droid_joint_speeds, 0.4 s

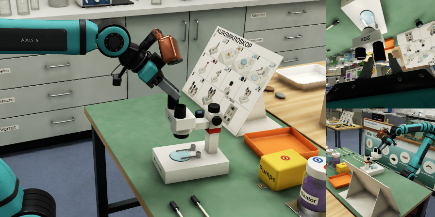R joints 35 -34 127 -2 41 3, 400 -243 237, 58 -43 -70, 60 80 0, 42. Camera -392 -940 685, 66 61 -43, 69 -73 1

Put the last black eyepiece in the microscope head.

[-0.08, -0.11, -0.06, -0.07, 0.17, 0.09, 0.62]
